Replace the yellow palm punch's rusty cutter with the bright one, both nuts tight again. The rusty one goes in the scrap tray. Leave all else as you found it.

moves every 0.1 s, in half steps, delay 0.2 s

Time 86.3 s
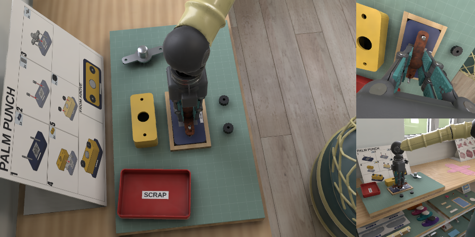C563 R498716365500600500599500512023e563629463

R502474500
R502470498
R500468500
R500462500
R500456498e506488499
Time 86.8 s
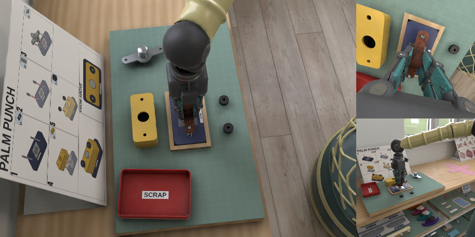C563 R498712365500600500599500512023e564626463

R499456494e505490497
R493462484500512500500
R490472471500530500500
R482482451502552500500
R472492430502572500500e490488414
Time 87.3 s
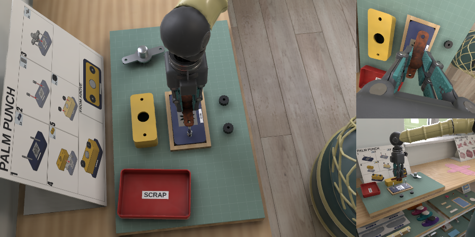C563 R498702364500600500600500508023e565623462

R465498415500586500500e489496399
R464500410500592502500e491498390
R463498408502594502500e496502385
R463498406502596502500e497508381
R464502410500596502500
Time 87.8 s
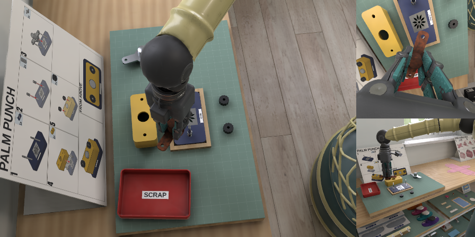C563 R489700342501600500576500435023e563620431

R468504421500596502500
R473518435500580502500
R479542446502548502500e496542436
R485554466500522502500
R493552486500508502500
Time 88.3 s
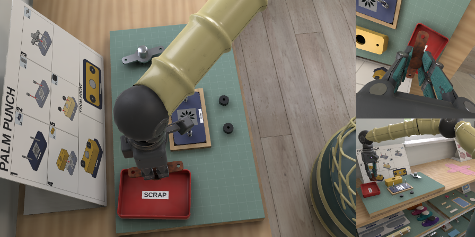C563 R481702321501600500505500400023e563628404

R498532498
R502514500
hold
hold
hold
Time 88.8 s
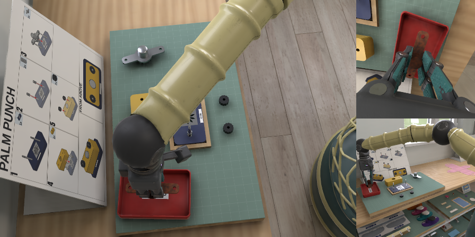C563 R479712317500600500499500400023e562631402

R500498500
R500500500
R500514500
R500526500
R500528500
R502520500
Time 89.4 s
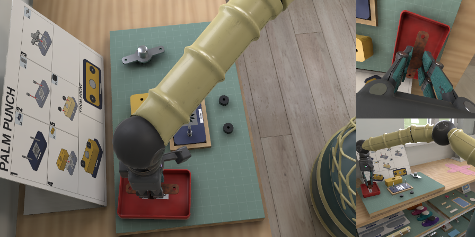C563 R479714317500600500499500400023e561632402

R502514500
R500510500
R500506500
hold
hold
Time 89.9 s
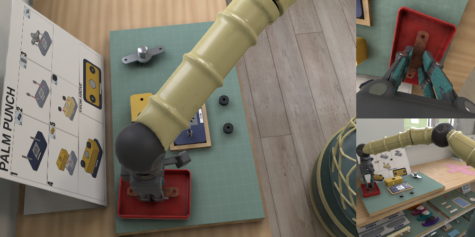C563 R479719317500600500499500400023e561634402

R502502498500500500515
hold
R500502500
hold
R500486500
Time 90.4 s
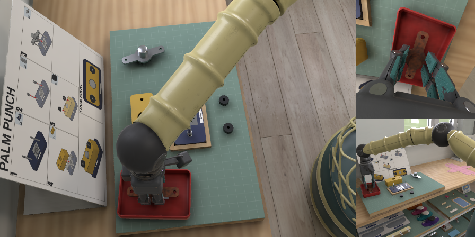C563 R479720317500600500499500400038e561634402

R500460500
R500438510e507476514
R498430530500498500500
R493444560500494498512
R492472582500490498500
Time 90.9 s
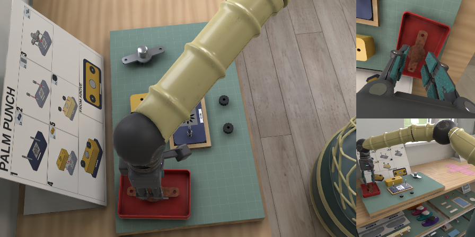C563 R479710319500600500499500400038e562631403

R491494596500488500500e496476583
R490502600500488500500e495484589
R488500600500488500500
R491498598500488498500
R491498598500490498500
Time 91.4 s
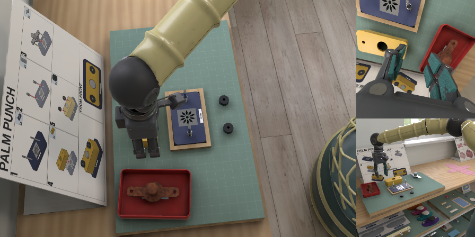C563 R476705346500600500510500401050e562622427

R489500598500490500500e504496577
R489500598500488500500e506500577
R491500598500488498500e509500574
R491498598500490500500e509498572
R489498598500490500500e511500570
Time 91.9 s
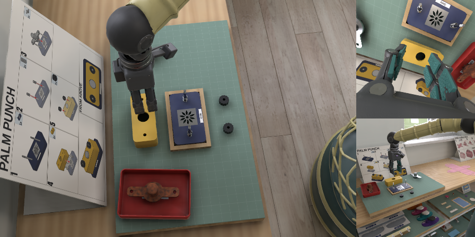C563 R473705370500600500520500402050e564620444

R491500598502488500500e512502566
R491502598502488498500e513506564
R491502596500490498500e513508562
R490504592500490500500e513510560
R492512572500490500500
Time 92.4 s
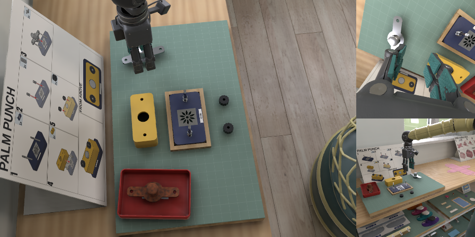C563 R471705398500600500530500405050e567621463

R495526540
R499528514
R500514502
hold
hold
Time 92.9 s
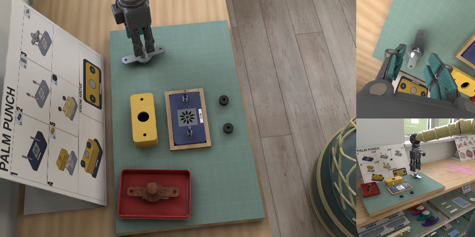C563 R469710411500600499535499406050e568624474

hold
R502514498502500500488
R502528498
R502534498500502500500
R502534498
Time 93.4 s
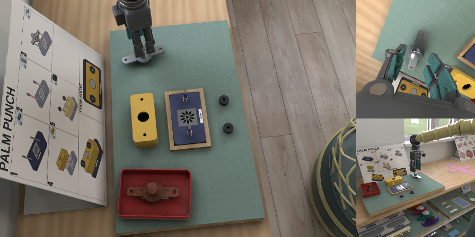C563 R469712411500600500535500406042e568624473

R502530498
R500524498e493516505
R500514500
R500504500
hold
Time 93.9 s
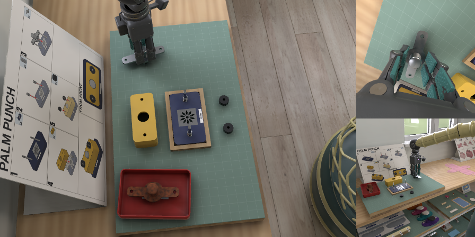C563 R469720411500600500534500406038e566627473

hold
R500500500500500500478
hold
hold
hold
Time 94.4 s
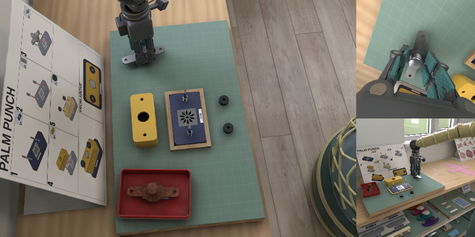C563 R469720411500600500534500406038e566628474

hold
hold
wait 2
R500494498
R500472498500500500504
R500444498
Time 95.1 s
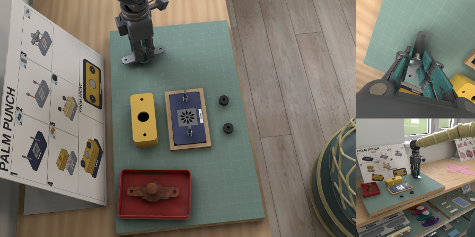C563 R469720411500600500534500406023e566628474

R503416497
R509408488500494500500e517466498
R523428462500470500500e513476497
R538460439500444500500e506486493
R548484420500432500500e501492488
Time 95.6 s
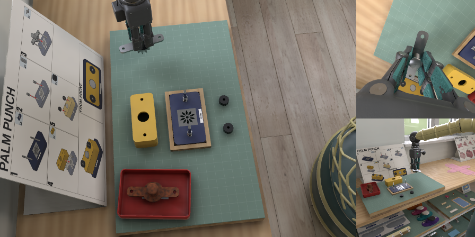C563 R471702409500600500539500408023e570620473

R554494413500428500500e497498487
R556498412500426500500e493502484
R554498413498428498500e492502480
R554498411498428498500e491504477
R554500413500428500500e487508475
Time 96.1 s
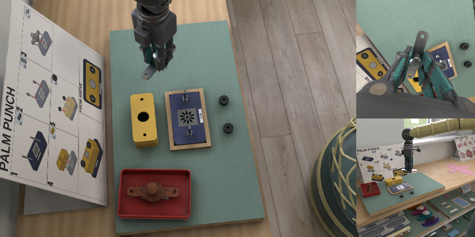C563 R485699386500600500588500452023e569619469

R550508423500434500500e487512477
R541520435498446500500
R525532460498468500500
R509536488
R500524500
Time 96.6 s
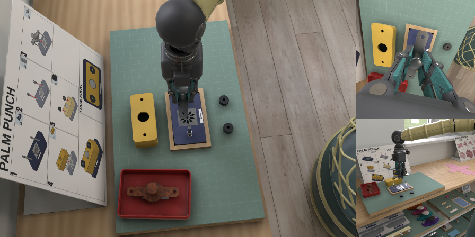C563 R498703366500600500600500509023e566622462

hold
hold
hold
hold
hold
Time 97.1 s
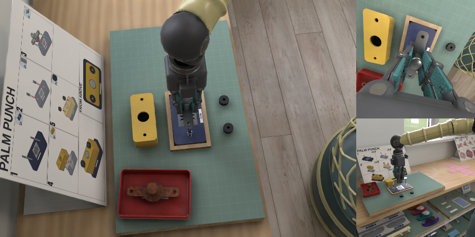C563 R498707365500600500599500511023e565623462

R502500498
R502504498
R502508498
R502510500
R500510500
R500508500
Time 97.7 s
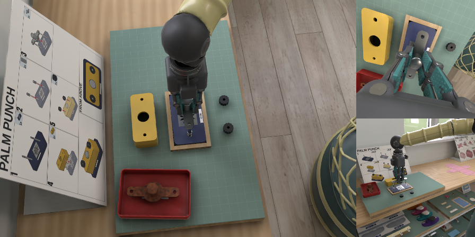C563 R498708365500600500599500510023e565623462

R500508498e496510501
R500508498
R500508500
hold
hold
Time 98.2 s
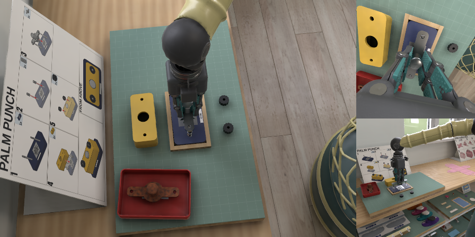C563 R498711365500600500599500510023e564625462

R500500500
hold
R502500500
hold
hold
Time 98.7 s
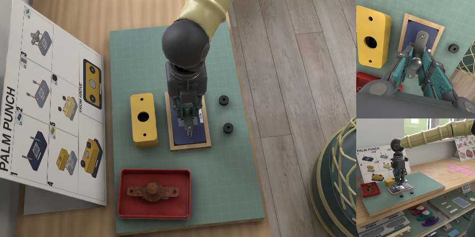C563 R498712365500600500599500510023e564625463

R500502500
R500506500
R500508500
R500508498
R500510498
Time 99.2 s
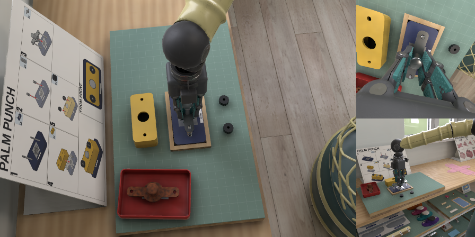C563 R498713365500600500599500510023e564626463

R500510500
R500508500
R500508498
R502506498
hold
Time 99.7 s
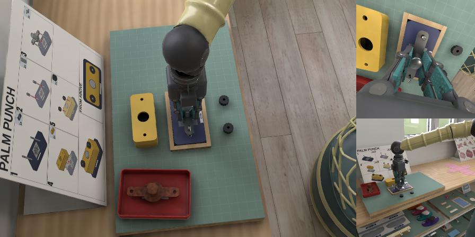C563 R498716365500600500599500510023e563627462

hold
hold
R500502500500500498515
hold
hold
hold
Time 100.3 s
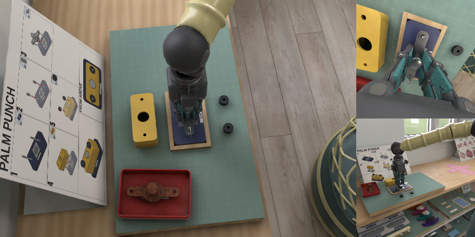C563 R498717365501600500599499510035e563627462

hold
R500482500
R498458500e507486504
R484444497e505488497
R462448496500498500540e498494483
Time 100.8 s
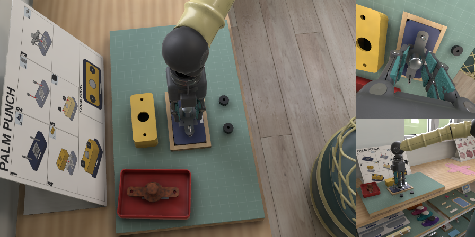C563 R498716365501600500599499510038e563627462

R434468494500498500540e487510466
R416488490500500500540e478526452
R412506491e473536445
R418514490502498502500e473540447
R442524494
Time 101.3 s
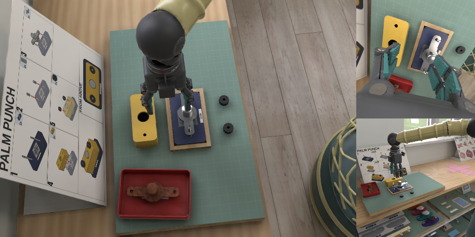C563 R485705364501600500599499511081e561628455

R472534496
R492526500
R498512500
hold
R500500500500500500500
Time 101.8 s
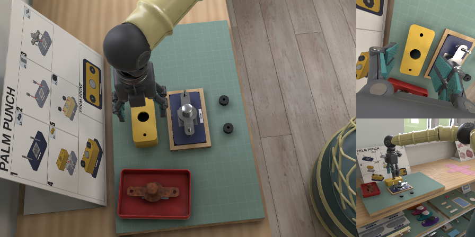C563 R472711363500600500599500512080e557636447

R502500500500500500492
R502512500
R502528500
R500538500
R500538500
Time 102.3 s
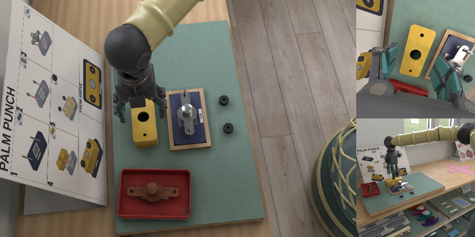C563 R472713363500600500599500512072e556637447

R500534500e495520505
R500532500
R500524500
hold
hold
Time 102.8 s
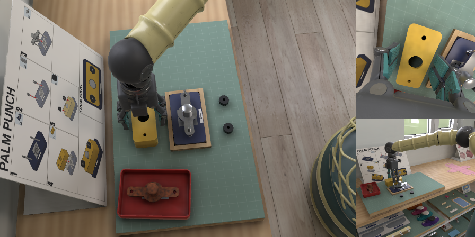C563 R472723363500600500599500512072e555641447

hold
R500500500500500500477
hold
hold
hold
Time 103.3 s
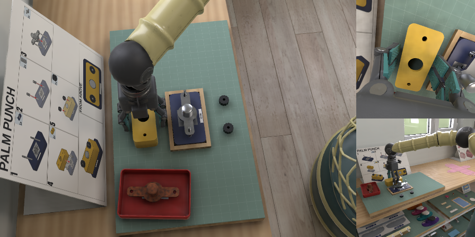C563 R472724363500600500599500512062e555641447

R500498500
R500480500
R500452500
R504422501e512468503
R510406500e515462505
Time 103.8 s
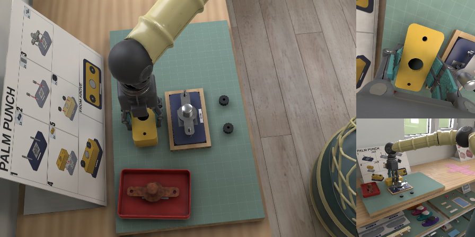C563 R472721363500600500599500512055e555640447

R536422506
R574454508500502500500
R596480513e532454560
R597494515500502498500e530466560
R572512509
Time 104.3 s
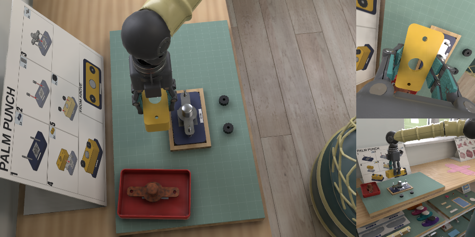C563 R486702365499600500599501511055e563626457

R540530505
R516528499
hold
R502500500
hold
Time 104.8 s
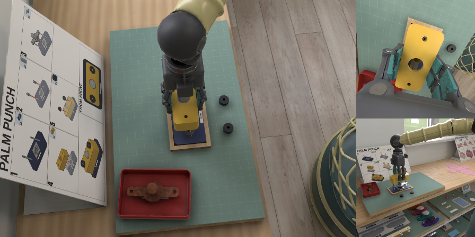C563 R496707366500600500599500510055e565624462

hold
hold
R502502498
R505504497498500500500
R507506495498498500500
R507506495
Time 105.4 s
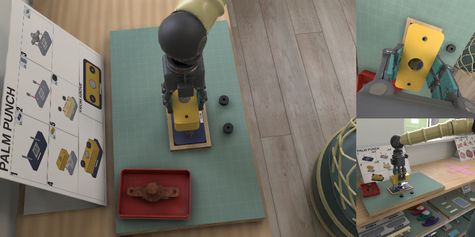C563 R497707366500600500599500510055e565624462

R505508497
R504510499
R502510498
R500510498
R500510498
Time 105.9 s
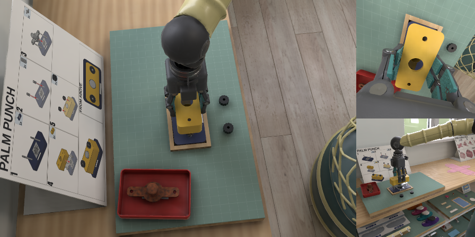C563 R498710365500600500599500511055e565624462

R500510500
R500508500
R502510500e495510503
R502510500
R500510500
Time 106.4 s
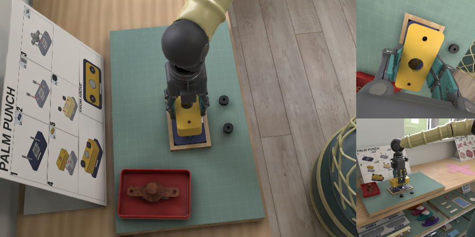C563 R498713365500600500599500511055e564625462

R500510500
R500510500
R500510500
R500508498
R500508498
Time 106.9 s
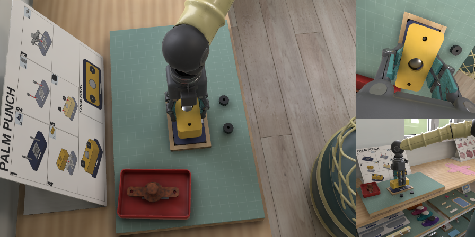C563 R498716365500600500599500511055e563627462

R500510500
R500510500
R500510498
R500506498
R500502500
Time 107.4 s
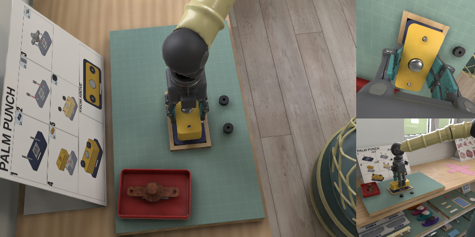C563 R498719365500600499599500511055e563628462

R500500500
R502502500
hold
hold
hold
hold
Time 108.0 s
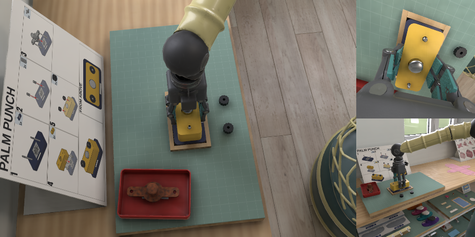C563 R498720365500600500599500511055e562628462

R500500500
R500502500
R500504500
hold
hold
R500502498500500500515
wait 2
